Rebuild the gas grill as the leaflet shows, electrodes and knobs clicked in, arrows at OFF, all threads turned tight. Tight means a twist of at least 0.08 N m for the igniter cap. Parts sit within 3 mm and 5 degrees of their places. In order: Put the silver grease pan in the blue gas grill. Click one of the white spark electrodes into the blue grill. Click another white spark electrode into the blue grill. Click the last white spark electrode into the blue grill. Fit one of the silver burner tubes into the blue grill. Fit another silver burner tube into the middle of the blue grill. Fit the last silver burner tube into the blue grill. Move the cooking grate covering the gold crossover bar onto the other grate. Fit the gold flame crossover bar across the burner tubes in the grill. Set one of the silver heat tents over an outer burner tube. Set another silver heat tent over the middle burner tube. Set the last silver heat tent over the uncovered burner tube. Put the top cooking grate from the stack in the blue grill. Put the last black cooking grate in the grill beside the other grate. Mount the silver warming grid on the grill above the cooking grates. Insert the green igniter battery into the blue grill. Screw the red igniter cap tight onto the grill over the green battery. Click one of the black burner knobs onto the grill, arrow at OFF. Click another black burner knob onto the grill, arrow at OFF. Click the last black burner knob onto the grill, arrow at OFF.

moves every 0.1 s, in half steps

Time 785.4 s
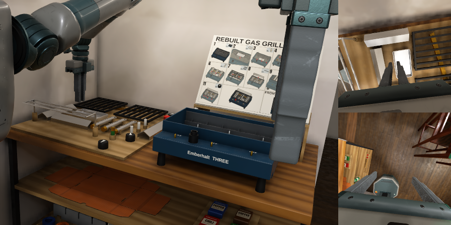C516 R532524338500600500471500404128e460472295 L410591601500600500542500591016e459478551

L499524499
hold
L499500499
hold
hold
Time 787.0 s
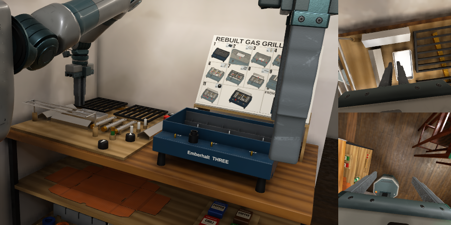C516 R532524338500600500471500404128e460472295 L410595601500600500542500591016e459480552

L501550490
L500556494
L499548496
L499536499
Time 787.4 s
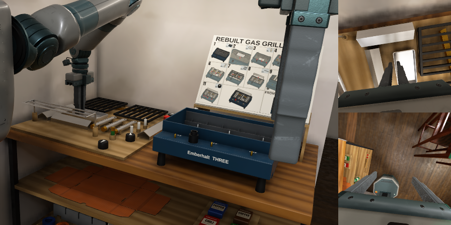C516 R532524338500600500471500404128e460472295 L410604600500600499542500591016e457484554

L499520499
hold
hold
L497498497500500500484
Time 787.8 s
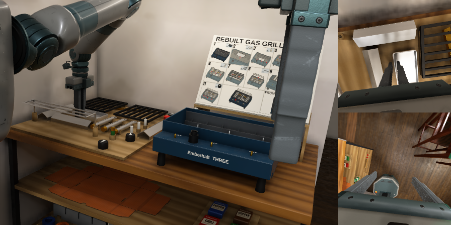C516 R532524338500600500471500404128e460472295 L410607600500600500542500591016e457485555

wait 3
L497498500
hold
hold
L499480499
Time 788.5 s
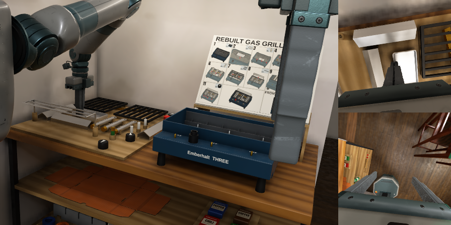C516 R532524338500600500471500404128e460472295 L410607600500600499542500591002e457486555

L499458499
L504424496
L511400489
L528386480
